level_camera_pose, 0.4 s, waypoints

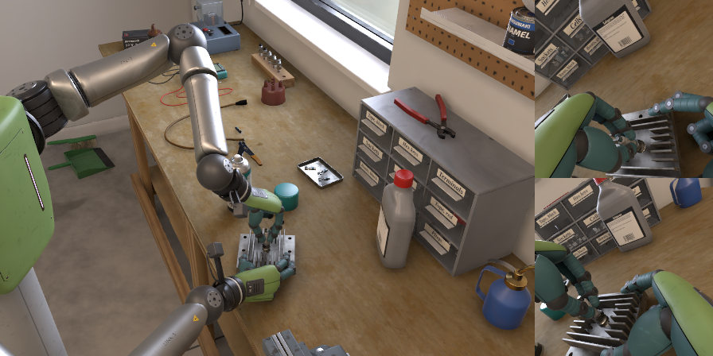R -11 852 827, 4 40 91, 100 -1 -4, 79, tips 16 2 125, 23 96 126, 7 96 125, -10 43 56, -22 42 51. L -7 820 869, -1 100 0, -93 -1 -36, 1, tips 17 -37 124, 23 -53 125, 7 -54 126, -9 -41 58, -21 -40 52. Camera 887, 0 60 80, 100 1 0
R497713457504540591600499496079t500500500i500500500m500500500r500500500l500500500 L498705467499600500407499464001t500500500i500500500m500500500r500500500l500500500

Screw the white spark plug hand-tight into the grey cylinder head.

R497713457504540591600499496064t501511501i499493501m498495500r500499500 L498705467500600500409500542000t498490497i499503499m499507497r499498498l500499499
